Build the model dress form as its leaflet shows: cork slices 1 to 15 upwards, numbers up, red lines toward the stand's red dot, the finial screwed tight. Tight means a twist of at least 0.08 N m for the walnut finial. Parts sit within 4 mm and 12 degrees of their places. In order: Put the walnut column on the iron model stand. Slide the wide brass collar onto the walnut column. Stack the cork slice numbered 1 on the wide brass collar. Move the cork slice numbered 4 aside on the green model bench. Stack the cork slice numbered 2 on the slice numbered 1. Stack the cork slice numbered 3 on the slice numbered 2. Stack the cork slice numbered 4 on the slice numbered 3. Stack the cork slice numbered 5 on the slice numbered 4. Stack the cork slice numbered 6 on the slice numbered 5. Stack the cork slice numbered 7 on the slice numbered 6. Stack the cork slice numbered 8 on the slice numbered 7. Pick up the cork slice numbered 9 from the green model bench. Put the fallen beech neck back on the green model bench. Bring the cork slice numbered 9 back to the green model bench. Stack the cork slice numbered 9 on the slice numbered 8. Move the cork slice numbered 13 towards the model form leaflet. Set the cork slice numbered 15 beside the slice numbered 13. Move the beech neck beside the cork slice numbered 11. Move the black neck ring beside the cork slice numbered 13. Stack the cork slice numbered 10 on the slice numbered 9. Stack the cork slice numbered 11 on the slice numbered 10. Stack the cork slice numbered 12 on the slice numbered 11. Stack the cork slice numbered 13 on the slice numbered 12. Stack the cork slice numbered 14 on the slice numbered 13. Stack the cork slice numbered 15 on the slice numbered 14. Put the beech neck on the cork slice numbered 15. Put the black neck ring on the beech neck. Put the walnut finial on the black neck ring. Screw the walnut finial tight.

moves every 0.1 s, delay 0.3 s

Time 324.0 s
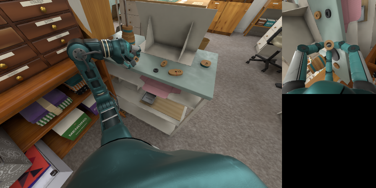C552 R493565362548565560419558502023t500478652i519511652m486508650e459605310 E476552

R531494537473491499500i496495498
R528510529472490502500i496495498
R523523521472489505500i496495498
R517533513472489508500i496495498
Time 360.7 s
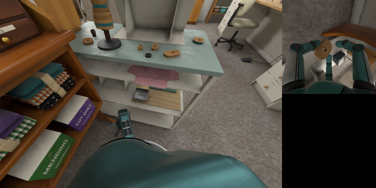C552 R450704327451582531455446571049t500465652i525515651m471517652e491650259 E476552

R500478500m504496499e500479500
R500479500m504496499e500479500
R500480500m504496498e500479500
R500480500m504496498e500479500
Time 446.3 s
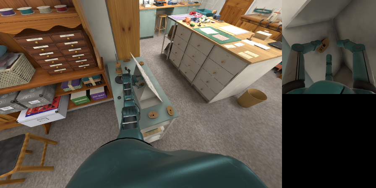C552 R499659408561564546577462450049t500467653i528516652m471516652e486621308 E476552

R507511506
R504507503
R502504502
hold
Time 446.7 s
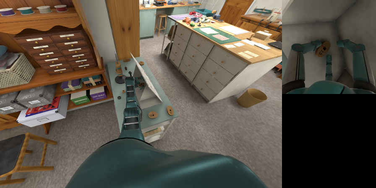C552 R502664410560562550579461453049t500467653i528516652m471516652e488622307 E476552

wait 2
Rt500505500i496497500m505497500
Rt500510500i491495500m510494500
Rt500502499i497498499m503498499
Rt500504498i493496497m507496497
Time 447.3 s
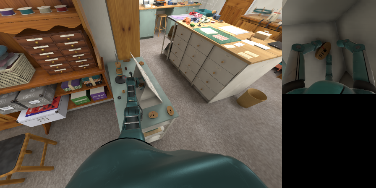C552 R503665411560562551579461453049t500468652i528516652m471516652e489622308 E476552

Rt500502499i497498499m504498498
Rt500504500m504498499
R499498500t500505499i498499500m504497499
R499496499i498499499m505497498
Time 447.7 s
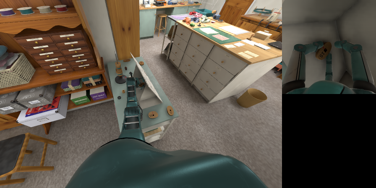C552 R503666411560562551579461453036t500473652i522513651m477513652e489622308 E476552

R497492497i498499499m506496498
R494489495t500505499
R489487491t500503499i501501501m504497499
R484487487
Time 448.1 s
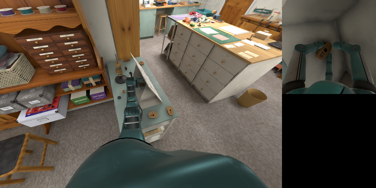C552 R503665411560562551579461453033t500474652i519511651m477513652e489622307 E476552

R481488484
R479489483
R481492484
R484494487
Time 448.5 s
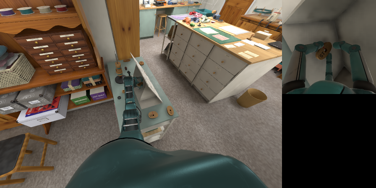C552 R498660407560562551580461454033t500474652i519511651m477513652e487625304 E476552

R489496491
R494497495
hold
R499499499
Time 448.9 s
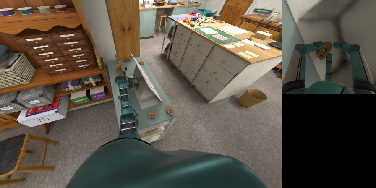C552 R490656400560562551580461454033t500474652i519511651m477513652e483629300 E476552

hold
R500500500
hold
hold
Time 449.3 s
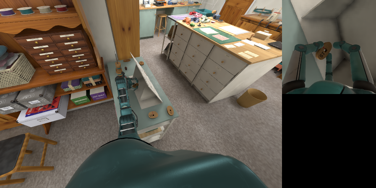C552 R489655399560562551579461453033t500474652i519511651m477513652e482629299 E476552

hold
R494491507499500501500
R487481515499499503500
R478468521498497504500
R470462522497496505500
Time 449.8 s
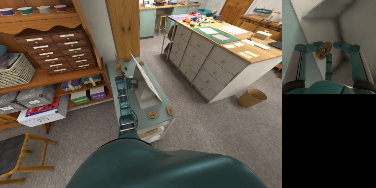C552 R488655399560562550579461453033t500474652i519511651m477513652e482629299 E476552

R461460514497493505500
R456468499498490503500
R459486478499488499500
R466505461500487496500
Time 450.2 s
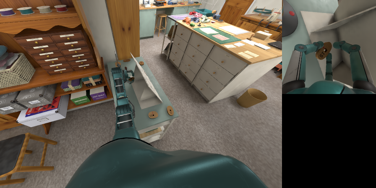C552 R478641408554567551584464458033t500474652i519511651m477513652e478618309 E476552

R482519450500489495500
R498524446501492494500
R512524445501495494500t500504499i499500500
R521522446501497494500i499499499m505496498
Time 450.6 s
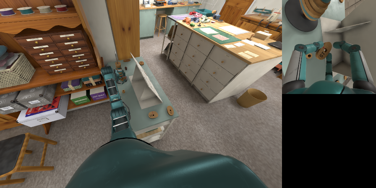C552 R461638397545567559589462475033t500474652i519511651m477513652e472620305 E476552

R528518448501500495500t500505499i498499499m506496498
R534514450501502495500t500506498i497498499m507495497
R538510452501504496500
R541507454501506497500
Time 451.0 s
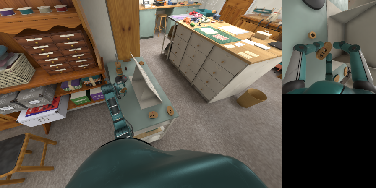C552 R466647374546562564587456481033t500474652i518511651m477513652e477637286 E476552

R544504456501508497500
R546502458501509498500
R549500462501512498500
R550499464501515499500
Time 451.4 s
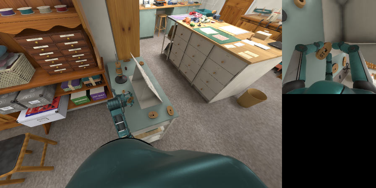C552 R482650354552559562584452475030t500474652i516509650m477513652e486647267 E476552

R552498468502517500500
R554499472502520501500
R556501478502523502500
R557503485502525503500
